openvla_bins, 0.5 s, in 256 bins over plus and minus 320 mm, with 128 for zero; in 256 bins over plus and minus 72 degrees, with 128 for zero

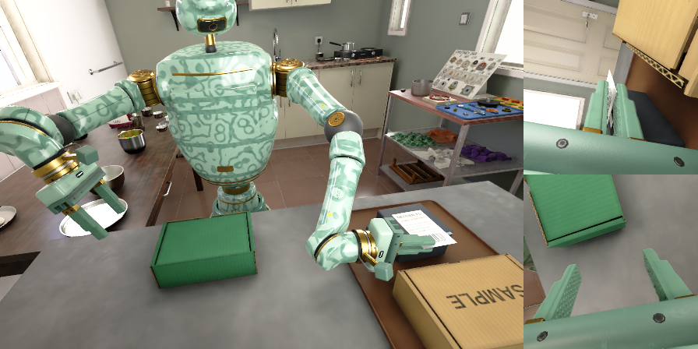R -311 92 538, 44 78 45, 3 49 -87, 70. L 345 146 554, 100 -2 4, 0 87 49, 8. Base. Camera 509, -7 -86 -50

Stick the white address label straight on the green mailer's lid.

128 128 128 128 128 128 163 128 128 128 128 128 128 0 128 128 128
